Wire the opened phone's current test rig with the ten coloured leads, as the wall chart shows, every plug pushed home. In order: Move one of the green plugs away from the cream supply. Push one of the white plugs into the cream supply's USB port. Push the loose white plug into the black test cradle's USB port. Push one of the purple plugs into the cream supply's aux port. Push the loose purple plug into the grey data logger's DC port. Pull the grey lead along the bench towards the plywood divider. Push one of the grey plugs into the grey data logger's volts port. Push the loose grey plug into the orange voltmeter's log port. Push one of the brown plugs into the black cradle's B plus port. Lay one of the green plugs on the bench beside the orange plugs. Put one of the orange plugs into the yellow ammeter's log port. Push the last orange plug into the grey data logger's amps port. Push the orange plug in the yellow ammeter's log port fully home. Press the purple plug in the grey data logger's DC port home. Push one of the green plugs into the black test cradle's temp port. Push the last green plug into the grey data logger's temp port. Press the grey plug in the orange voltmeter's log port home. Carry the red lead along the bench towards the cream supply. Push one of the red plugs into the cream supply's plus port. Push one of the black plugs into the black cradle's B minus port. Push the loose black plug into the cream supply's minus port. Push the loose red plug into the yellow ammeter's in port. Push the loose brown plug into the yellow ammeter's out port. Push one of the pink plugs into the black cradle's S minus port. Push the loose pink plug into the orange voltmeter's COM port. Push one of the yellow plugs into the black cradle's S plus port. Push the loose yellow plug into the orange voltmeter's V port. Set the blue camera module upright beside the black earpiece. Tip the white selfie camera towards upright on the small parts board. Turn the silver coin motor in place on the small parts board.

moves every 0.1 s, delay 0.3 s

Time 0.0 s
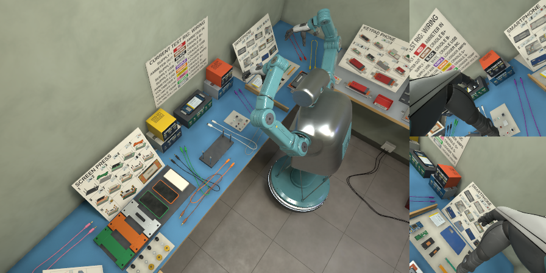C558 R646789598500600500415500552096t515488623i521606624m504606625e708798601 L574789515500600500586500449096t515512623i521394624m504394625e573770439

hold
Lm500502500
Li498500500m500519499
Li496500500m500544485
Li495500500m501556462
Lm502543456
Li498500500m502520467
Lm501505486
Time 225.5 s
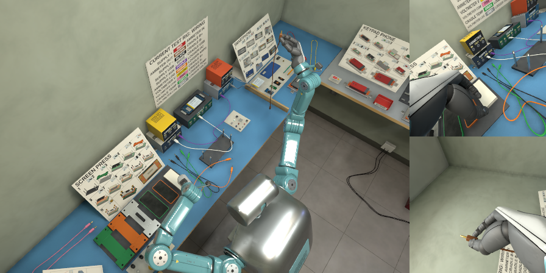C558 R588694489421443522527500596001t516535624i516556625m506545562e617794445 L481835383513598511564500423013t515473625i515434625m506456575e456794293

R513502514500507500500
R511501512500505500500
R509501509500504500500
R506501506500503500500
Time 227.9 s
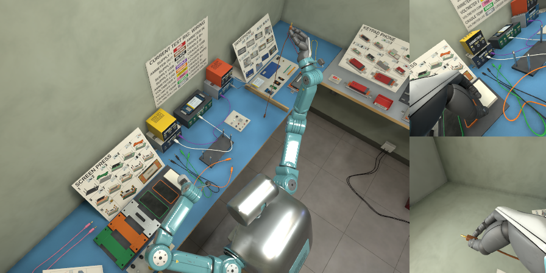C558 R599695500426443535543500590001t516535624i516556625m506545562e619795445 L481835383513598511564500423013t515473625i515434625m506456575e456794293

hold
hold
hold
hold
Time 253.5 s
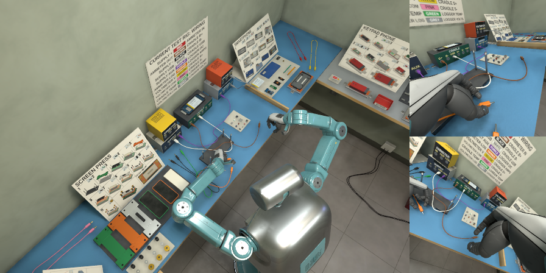C558 R594814453497600498442500581011t515529624i516565626m507544575e672804442 L536865436551584519536500407011t515472625i515435626m506456574e477817345

hold
hold
Lt499494500i500505500
hold
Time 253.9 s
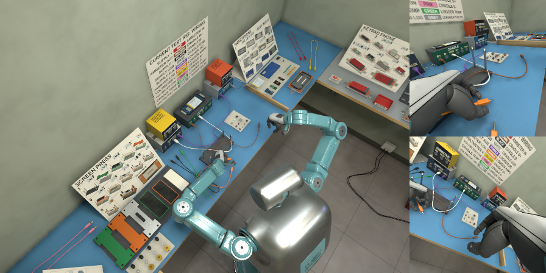C558 R594814453497600498442500581011t515529624i516565626m507544575e672804442 L536866436551584519536500407011t516472625i515435626m506456574e477818345

Li500506500
Lt500494500i501506500
Lt500494500i501506500
Lt500494500i501506500
Lt500495498i501505498
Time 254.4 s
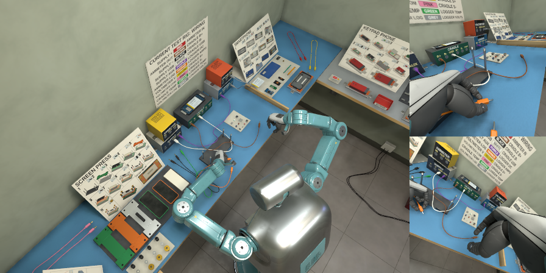C558 R594814453497600498442500581011t515529624i516565626m507544575e672804442 L536866436551584519536500407002t515466625i516441626m506456574e477818345

Lt501488495i502512495m500500497
Lt501481492i503518492
Lt501486495i502512495m500500497
Lt500492497i501507497m500500497
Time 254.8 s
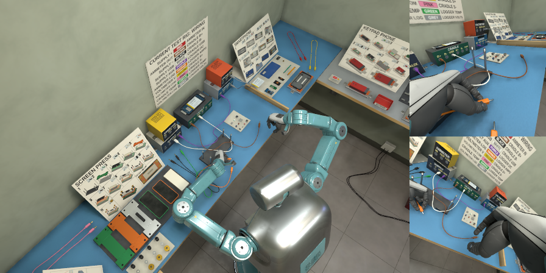C558 R594814453497600498442500581011t515529624i516565626m507544575e672804442 L536866436551584519536500407000t516465625i516443626m506456574e477818345

Lm500500497
Li501508497m500500497
Lm500500497
L501497500
L502491501m500500497
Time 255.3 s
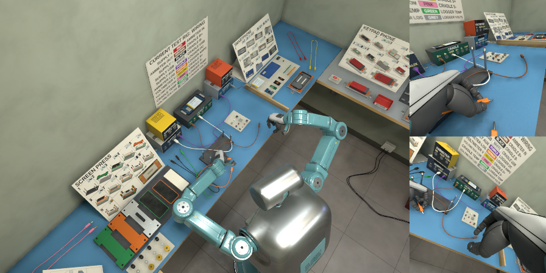C558 R594814453497600498442500581011t515529624i516565626m507544575e672804442 L536866436551584519536500407000t515464624i516443625m506456569e477818345

L504484501
L505478501501500499500t501492498m500500497
L503471499502500496500
L500463498503498492500
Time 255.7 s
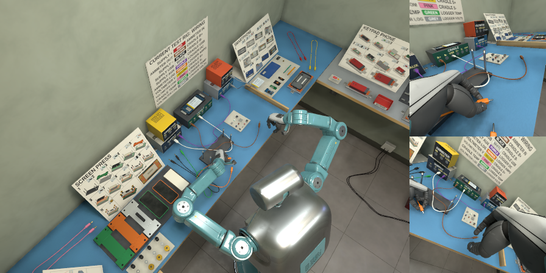C558 R594814453497600498442500581011t515529624i516565626m507544575e672804442 L537863436551584519536500407000t515464624i516443625m507456566e477816345

L498458496504497489500m500499498
L497457495505496488500e493489484
L492457493506496487500
L485456491507495487500
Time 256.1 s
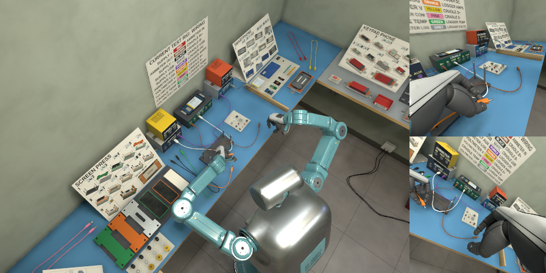C558 R594814453497600498442500581011t515529624i516565626m507544575e672804442 L538848435559577524538500408000t515464624i516443625m507456564e475812342

L477458488508493486500
L470461485509491486500
L466464482509491487500t501490497i501509497
L465464482509491487500t501491498i501508498
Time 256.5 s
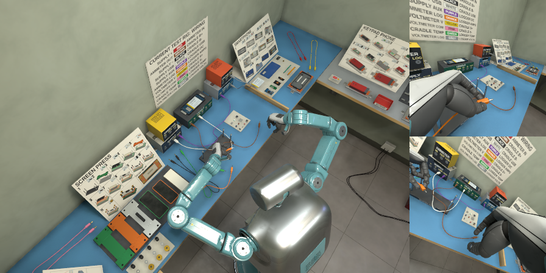C558 R594814453497600498442500581011t515529624i516565626m507544575e672804442 L532829432570562536546501411000t515464624i516443625m507455563e471810332

L465464482509491487500e493501465
L465464482509491487500
L466464481509491488500t501492497
L468465480509491488500
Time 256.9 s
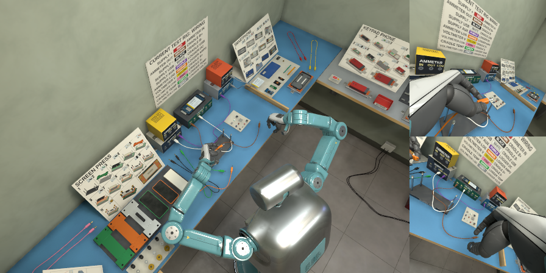C558 R594814453497600498442500581011t515529624i516565626m507544575e672804442 L518812425573542553558502418000t515464625i516442626m507455562e466811316

L470466479509491488500
L474467477510491489500
L478468475511492490500
L480469473511492490500
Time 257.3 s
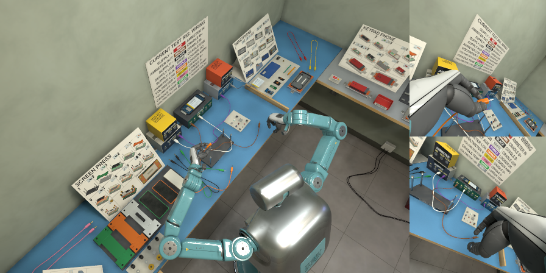C558 R594814453497600498442500581011t515529624i516565626m507544575e672804442 L504796417571521567569501427000t515464624i516442626m507455562e465813303

L483469472510492491500
L485470471510492491500e505500475
L486470471511492492500
L487470472511492492500
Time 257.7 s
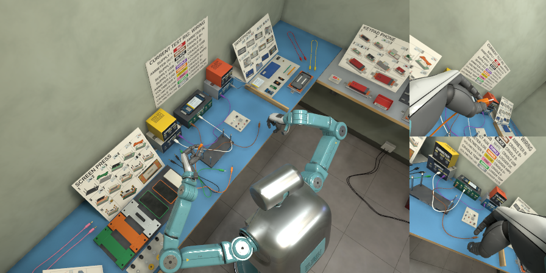C558 R594814453497600498442500581011t515529624i516565626m507544575e672804442 L495782406563500577577501437000t515464624i516442626m507455562e466815291

L489470475510493492500
L492468479509494494500
L496467484507494495500
L498467489506494496500
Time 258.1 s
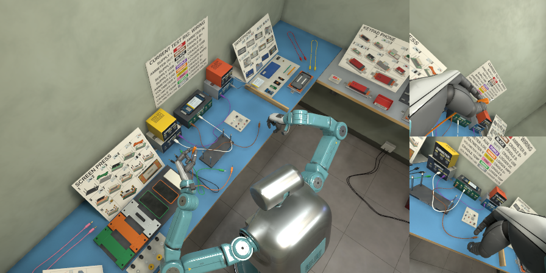C558 R594814453497600498442500581011t515529624i516565626m507544575e672804442 L489769395553481583584501446000t515464624i516442626m507455562e467816283

L501468493505495497500
L503469495505496498500e499486511
L503473497504496498500e499488512
L502479498503497498500e499490511
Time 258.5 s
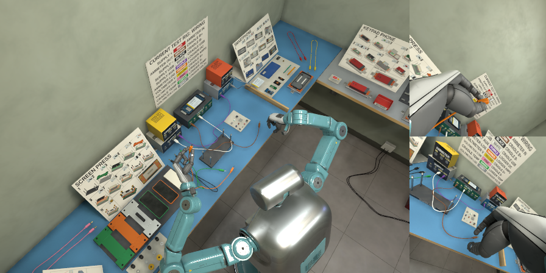C558 R594814453497600498442500581011t515529624i516565626m507544575e672804442 L487754390545470584588500453000t515464624i516442626m507455562e467813285

L501487499
L500494500
hold
hold
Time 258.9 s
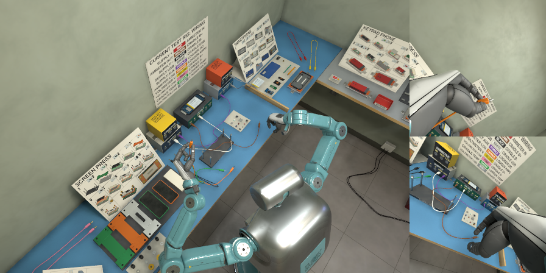C558 R594814453497600498442500581011t515529624i516565626m507544575e671804442 L488745389541466585590500457000t515464624i516442626m507455562e467809288

hold
hold
hold
hold
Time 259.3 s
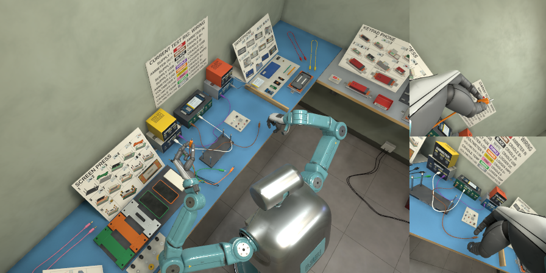C558 R594814453497600498442500581011t515529624i516565626m507544575e671804442 L488745389541466585590500457000t515464624i516442626m507455562e467808289

hold
hold
Lt502493498i502509497
hold
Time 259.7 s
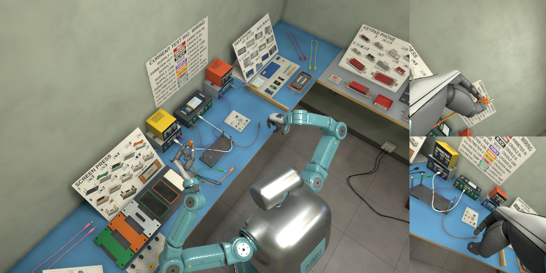C558 R594814453497600498442500581011t515529624i516565626m507544575e671804442 L488745389541466585590500457000t515464624i516442626m507455562e467808289

hold
hold
hold
hold
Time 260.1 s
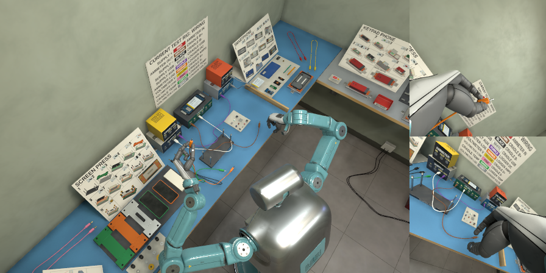C558 R594814453497600498442500581011t515529624i516565626m507544575e671804442 L488745389541466585590500457000t516464624i517443626m507455562e467808289

R495501498499500501500
R488502495498499502500
R479503491497499504500
R471504487496499506500
